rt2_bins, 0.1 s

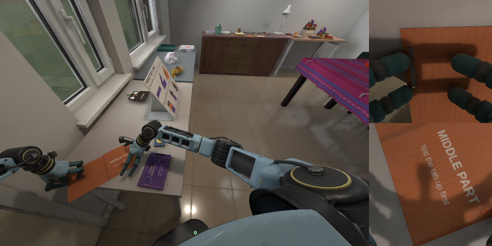R 507 95 24, 7 68 -73, 98 -18 -7, 112, tips 19 -79 124, 19 79 123, -19 81 122, -19 -79 124. L 527 332 -4, 2 -11 -99, 17 -98 11, 34, tips 19 25 109, 19 -25 110, -19 -25 109, -19 25 110. Base. Head -25 46. Camera 126 -33 574, 63 -29 -72, -42 -91 0

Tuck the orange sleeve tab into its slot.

0 128 128 128 130 127 126 0 128 128 128 128 128 128 128 128 128 128 128 128 128 128 128 128 128 128 181 128 128 128 128 128 128 128 128 128 128 128 128 128 128 128 128 128
